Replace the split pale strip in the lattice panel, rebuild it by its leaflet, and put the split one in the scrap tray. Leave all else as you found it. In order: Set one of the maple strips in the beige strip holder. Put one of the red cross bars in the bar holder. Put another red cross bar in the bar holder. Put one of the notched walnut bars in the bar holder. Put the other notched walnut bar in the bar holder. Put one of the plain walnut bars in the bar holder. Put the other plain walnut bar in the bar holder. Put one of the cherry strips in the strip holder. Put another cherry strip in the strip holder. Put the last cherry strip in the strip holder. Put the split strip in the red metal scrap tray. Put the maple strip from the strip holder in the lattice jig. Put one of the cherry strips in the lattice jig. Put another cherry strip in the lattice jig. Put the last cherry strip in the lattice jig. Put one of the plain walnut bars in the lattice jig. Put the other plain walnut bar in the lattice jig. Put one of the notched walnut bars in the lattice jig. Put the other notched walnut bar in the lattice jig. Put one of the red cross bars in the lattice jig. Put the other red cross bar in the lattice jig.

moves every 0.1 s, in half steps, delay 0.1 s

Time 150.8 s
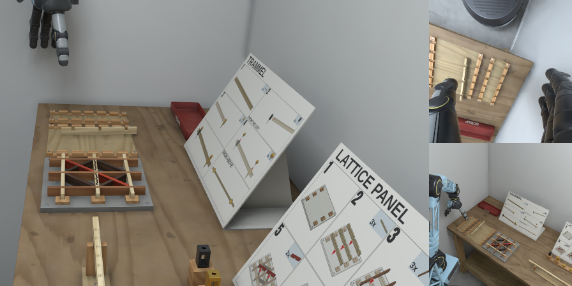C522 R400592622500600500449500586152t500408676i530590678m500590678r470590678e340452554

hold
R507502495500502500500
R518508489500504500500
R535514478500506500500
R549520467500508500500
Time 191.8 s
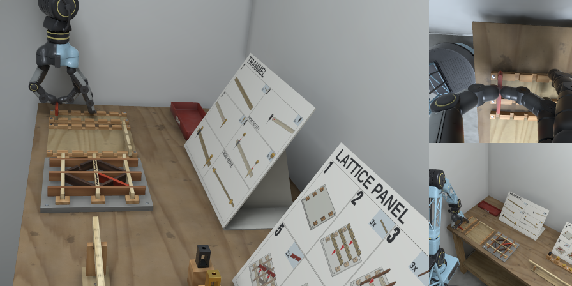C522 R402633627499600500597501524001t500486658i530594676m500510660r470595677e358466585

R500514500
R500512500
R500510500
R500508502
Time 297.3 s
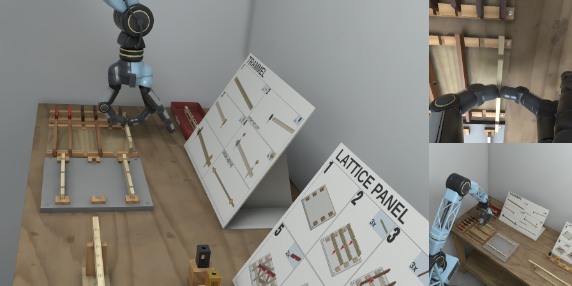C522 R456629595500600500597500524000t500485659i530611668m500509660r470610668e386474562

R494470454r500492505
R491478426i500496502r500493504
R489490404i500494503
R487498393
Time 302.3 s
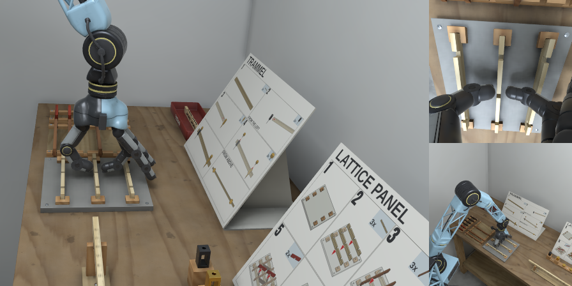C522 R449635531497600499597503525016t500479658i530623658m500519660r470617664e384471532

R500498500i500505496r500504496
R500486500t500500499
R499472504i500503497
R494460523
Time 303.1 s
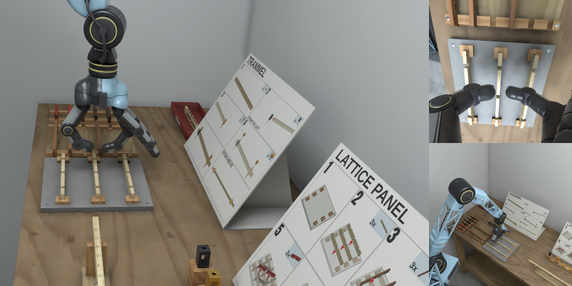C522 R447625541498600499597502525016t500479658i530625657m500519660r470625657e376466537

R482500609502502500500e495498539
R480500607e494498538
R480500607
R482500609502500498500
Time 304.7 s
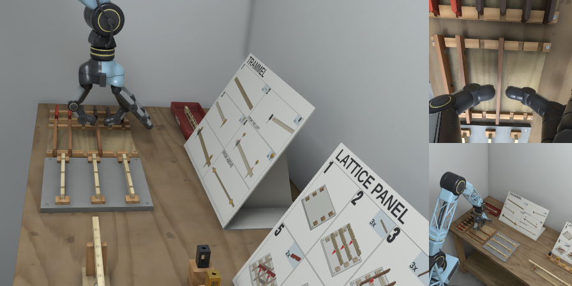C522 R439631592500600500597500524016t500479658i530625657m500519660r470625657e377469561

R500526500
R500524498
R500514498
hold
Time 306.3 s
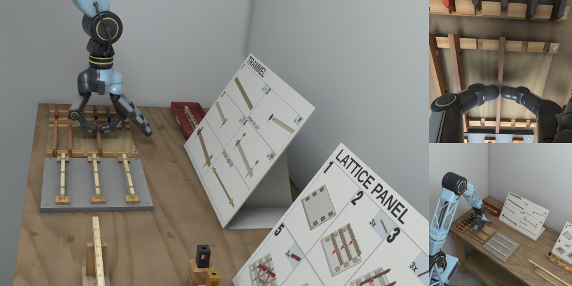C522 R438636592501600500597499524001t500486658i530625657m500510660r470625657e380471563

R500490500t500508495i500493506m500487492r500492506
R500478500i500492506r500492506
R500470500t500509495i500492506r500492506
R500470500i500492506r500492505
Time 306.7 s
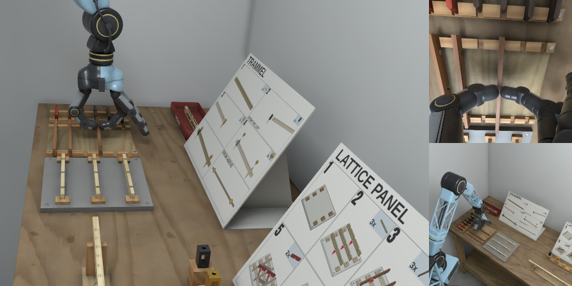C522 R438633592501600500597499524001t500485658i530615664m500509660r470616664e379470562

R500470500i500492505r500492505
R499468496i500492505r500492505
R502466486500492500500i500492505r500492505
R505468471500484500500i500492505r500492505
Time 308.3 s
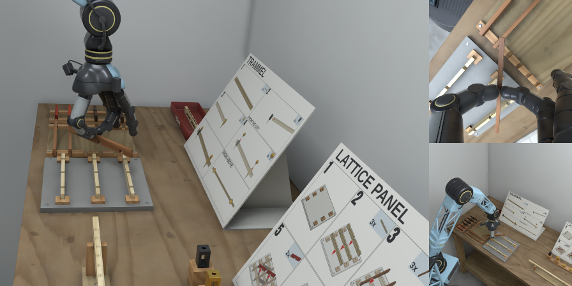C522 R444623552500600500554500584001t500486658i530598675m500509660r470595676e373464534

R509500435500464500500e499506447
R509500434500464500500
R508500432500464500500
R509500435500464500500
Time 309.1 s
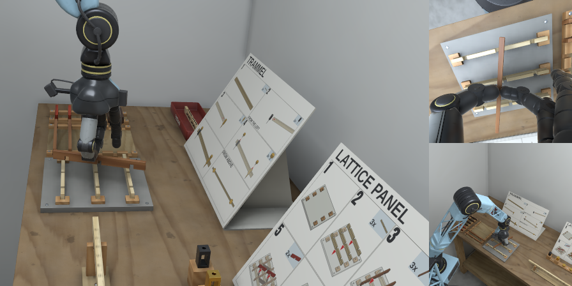C522 R448623521500600501498499600000t500486658i530598675m500509660r470595676e372467511

R508504442498468498500
R508510450500472498500
R504520467500482500500
R501526484
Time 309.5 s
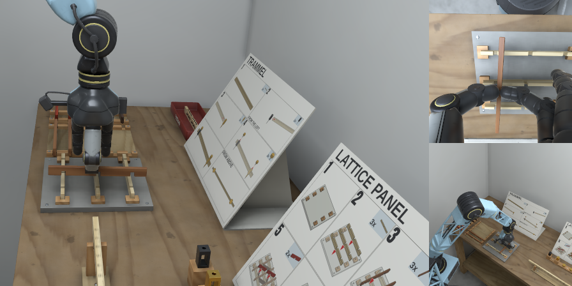C522 R449625511500600500478500597000t500486658i530598675m500509660r470595676e372470504

R502518498
hold
hold
R498506500498498498500
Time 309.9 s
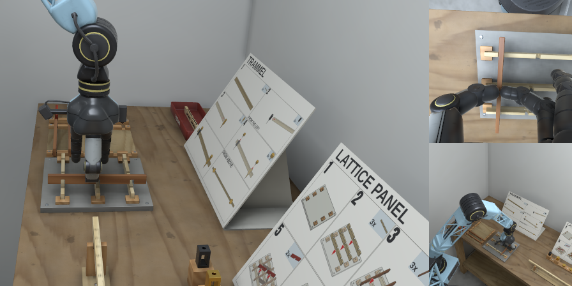C522 R450628510500600500477500597000t500486658i530598675m500509660r470595676e374471503

R498510500495498497500
R500510500
R500510500
R498510500498500500500
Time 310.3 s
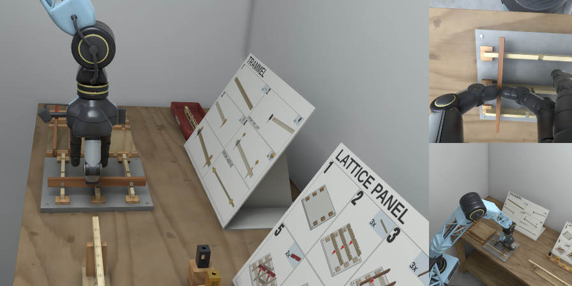C522 R450630510502600498477502597000t500486658i530598675m500509660r470595676e375471505

R498510500
R500508502
R500508500
R500508500
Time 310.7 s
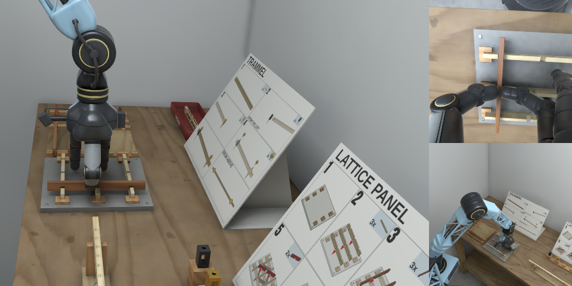C522 R449632510501600497477503597000t500486658i530598675m500509660r470595676e376472505

R500508500
R500508500
R500508500
R500508500
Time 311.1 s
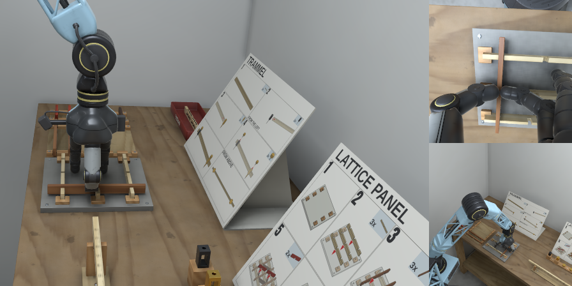C522 R449633510501600497477503597001t500486658i530598675m500509660r470595676e377473505

R500506500
R500504500
R498504500500500500500
hold
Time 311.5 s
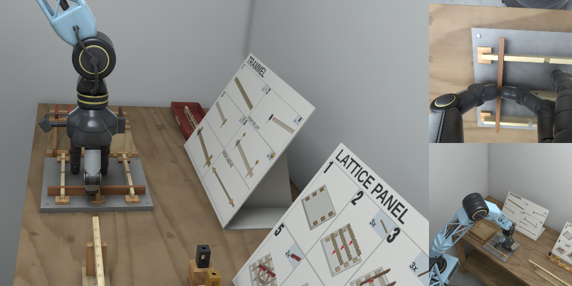C522 R449634510501600498476502597001t500486658i530598675m500509660r470595676e378474504

hold
hold
hold
Rt500507496m500490495
Rt500502499m500497499
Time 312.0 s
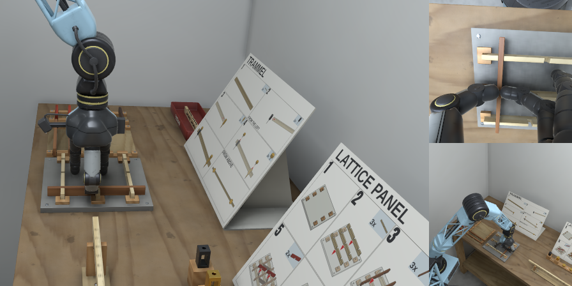C522 R449634510501600498477502597001t500486658i530598675m500509660r470595676e378474504

Rt500499500m500501500
hold
Rt500498500
Rt500498500m500502500
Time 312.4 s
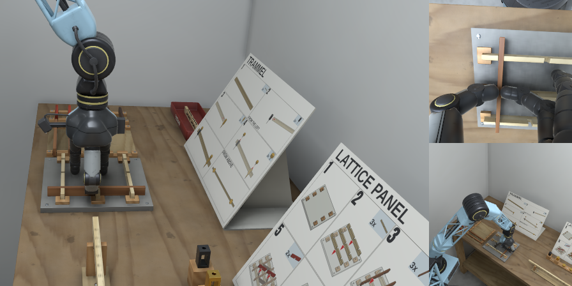C522 R449634510501600498477502597001t500485658i530598675m500510660r470595676e378474504

Rt500496500m500504500
Rt500494500i500506496m500508500r500509496
Rt500496500i500516490r500514493
Ri500519488r500526484
Ri500518487r500518487
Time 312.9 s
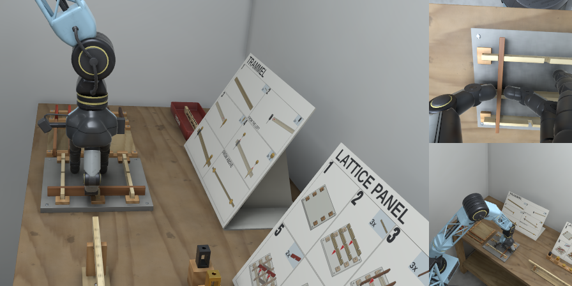C522 R449635510501600498477502597014t500480658i530608669m500517660r470605671e378474504

R500498500i500512490r500514489
Ri500508494r500507494
hold
R500498500
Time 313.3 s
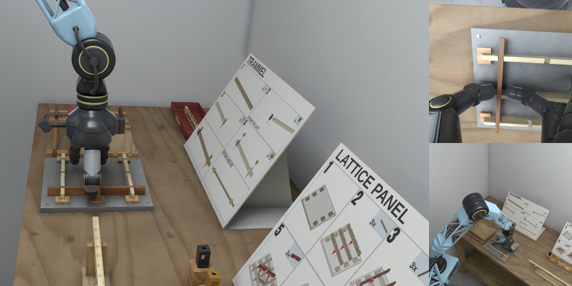C522 R449635510501600498476503597016t500479658i530623658m500518660r470622659e378474505

R500486500
R498472502500502500500
R495460515500510500500
R489456532500518500500
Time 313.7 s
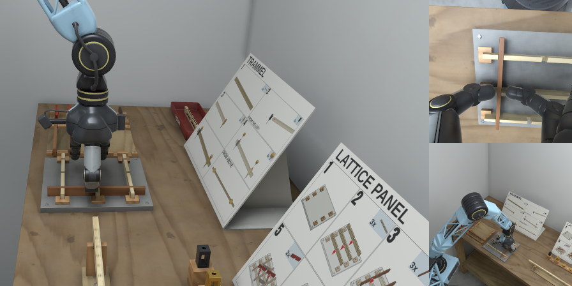C522 R449631511501600497478503598016t500479658i530624657m500518660r470624657e375471506

R482468548500526500500
R479486556500534502500
R478498563502536502500
R477500565502536500500
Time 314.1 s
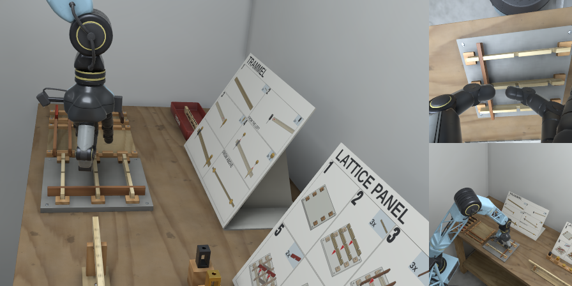C522 R446625520501600497496503600016t500479658i530624657m500518660r470624657e372467513

R476498563500536500500
R476498563500536500500
R478500563502536502500
R476500563502536502500
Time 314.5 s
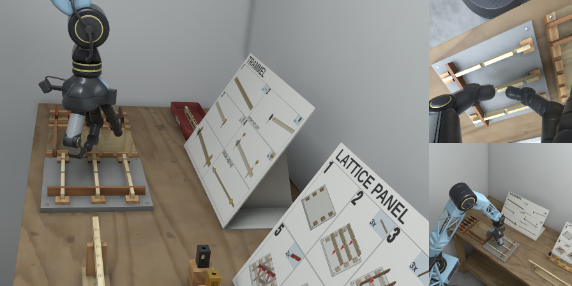C522 R441625533501600498523502597016t500479658i530624657m500518660r470624657e371464523

R476500561500536500500
R476500563500536500500
R476500563502536500500
R478500563502536500500
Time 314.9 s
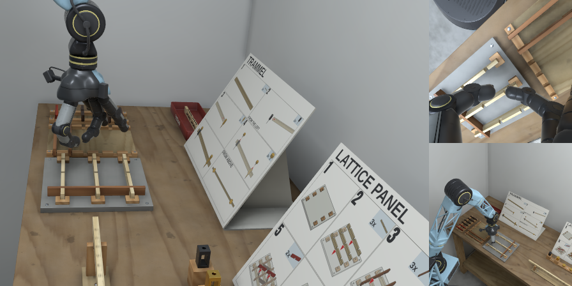C522 R436625547500600498549502587016t500479658i530624657m500518660r470624657e370463533

R476500563502536500500
R476500563502536500500
R476500561500536500500
R476500563500536500500
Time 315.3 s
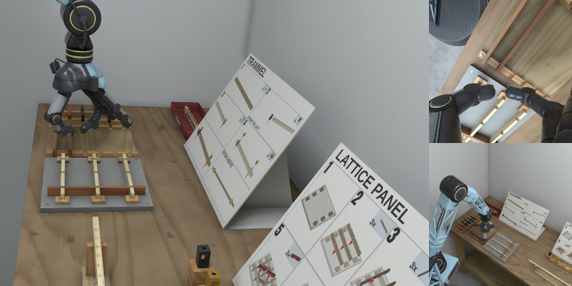C522 R431625560500600499571501571016t500479658i530624657m500518660r470624657e368461541

R477498565502536500500
R476498563502536500500
R476500561500536500500
R478502561500534500500
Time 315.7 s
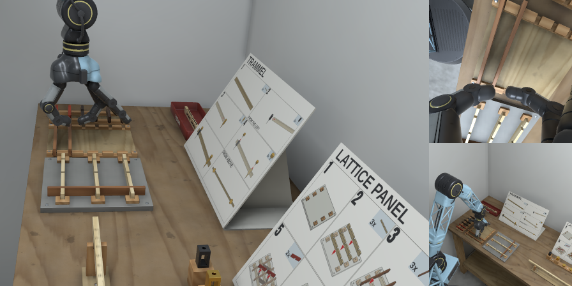C522 R425625576500600499589500545016t500479658i530624657m500518660r470624657e365460552

R481508554502530500500e501502528
R484518546502526500500e510506525
R489526528500516500500
R496528513500506500500
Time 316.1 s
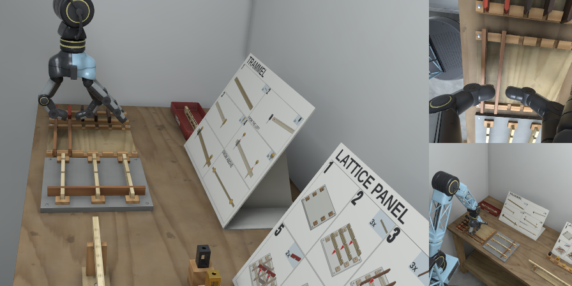C522 R422627586500600500596500526016t500479658i530624657m500518660r470624657e365461557

R498518502
hold
R500500500
hold
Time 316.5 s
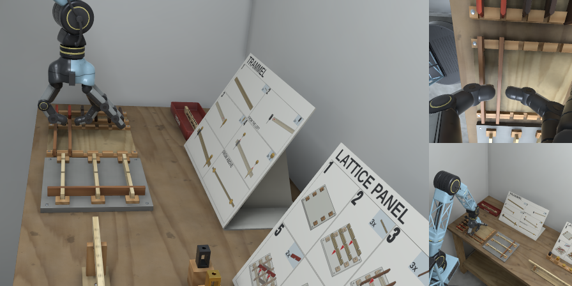C522 R421631587500600500597500524016t500479658i530624657m500518660r470624657e368463560

hold
hold
R500508500499500504500
R500516500499500508500
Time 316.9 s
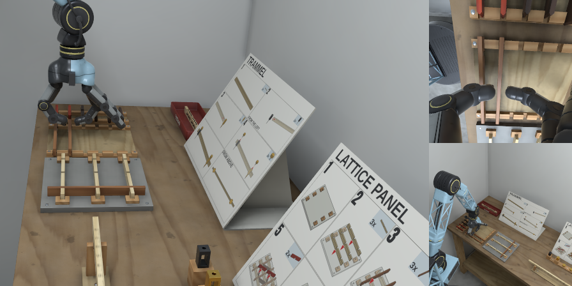C522 R421631587500600500597500524016t500479658i530624657m500518660r470624657e368463560

R502524502499500508500
R500526500
R500518500498500502500
hold
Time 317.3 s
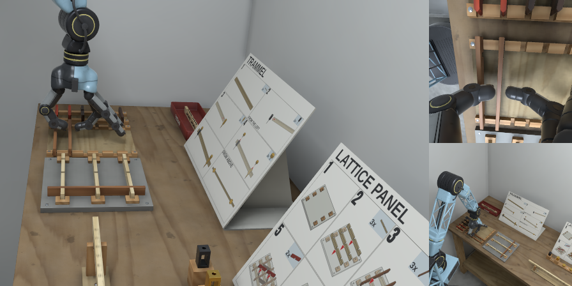C522 R421636588495600499597505524016t500479658i530624657m500518660r470624657e374466561

hold
hold
Rt500502500m500498500
Rt500505500m500495500
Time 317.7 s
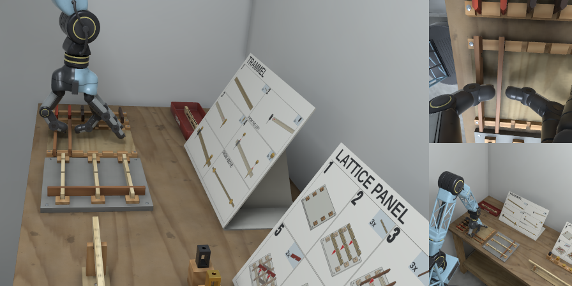C522 R421636587495600498597506524016t500479658i530624657m500518660r470624657e375467561

Rt500505500
Rt500505500m500495500
Rt500504500m500495500
Rt500504500m500495500
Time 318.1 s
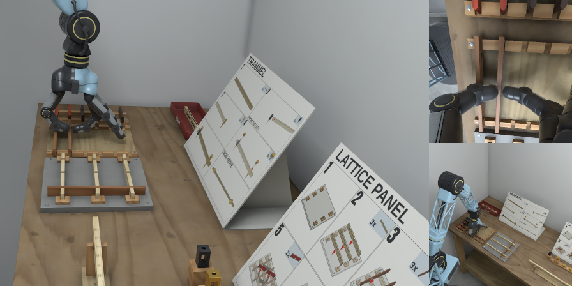C522 R421636587495600498597505524004t500485658i530624657m500512660r470624657e375467561

Rt500504500m500495500
Rt500500499m500499499
Rt500501498i500497502m500496497r500497503
Ri500495504r500494505
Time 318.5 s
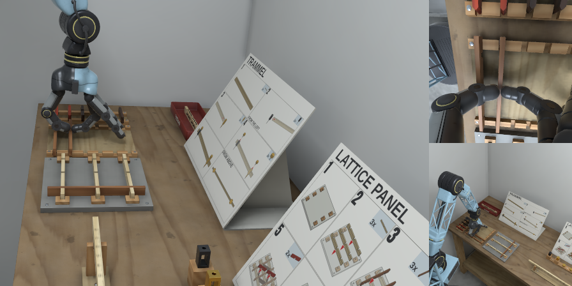C522 R421636587495600498597505524001t500486659i530624657m500510660r470624657e374467561

Rt500504497i500493505m500494497r500493505
Ri500493505m500494497r500495504
R500498500t500505498i500493505m500493497r500493505
R500488500t500506497i500495504m500492496r500493505
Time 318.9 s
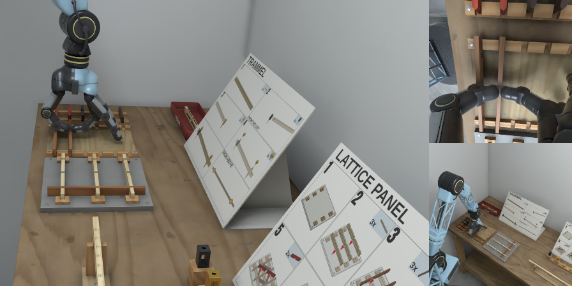C522 R421636587495600498597506524001t500486658i530615664m500510660r470617664e375467561

R500478500i500495504m500491496r500492505
R500472500t500507496i500494504m500490495r500492505
R500470500i500492505m500490494r500493504
R500468500i500492505m500489494r500494504
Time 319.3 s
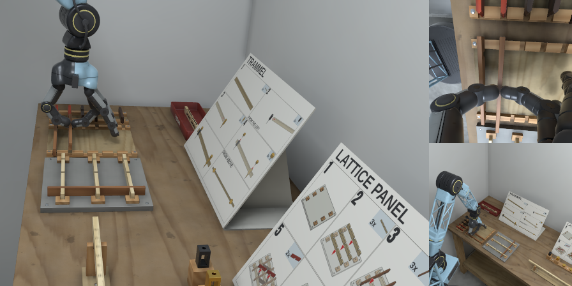C522 R421631587495600498597505524000t500486658i530608669m500510660r470607670e370464559

R500468500500498500500t500508495i500493504m500488493r500494503
R503468493500492500500t500509495i500494503m500487493r500495503
R507468484500484500500i500494503m500487492r500495503
R512478474500474500500i500495503m500486492r500495503
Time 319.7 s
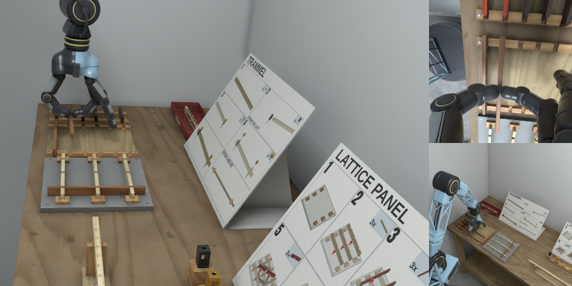C522 R422625587495600498596505528000t500486658i530601673m500510660r470601673e366461558

R515492469500468500500
R517500467500466500500t500509494i500497502r500496502
R514500465502464500500
R516500463502464498500
